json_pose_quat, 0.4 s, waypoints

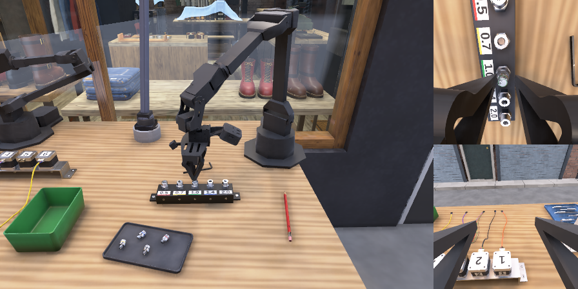R 268 -488 210, 96 10 -28, 12 -99 4, 66. L 318 243 69, 0 1 -100, -100 -3 0, 21. Camera 889 355 476, -87 -9 -48, -10 99 1
{"right": {"position": [0.268, -0.488, 0.210], "rotation": [0.020, -0.796, -0.058, -0.602], "gripper": 0.066}, "left": {"position": [0.318, 0.243, 0.069], "rotation": [0.001, -0.719, 0.695, 0.003], "gripper": 0.021}}

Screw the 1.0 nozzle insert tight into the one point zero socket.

{"right": {"position": [0.267, -0.488, 0.210], "rotation": [0.021, -0.796, -0.057, -0.602]}, "left": {"position": [0.319, 0.243, 0.069], "rotation": [0.002, -0.905, 0.425, -0.001]}}
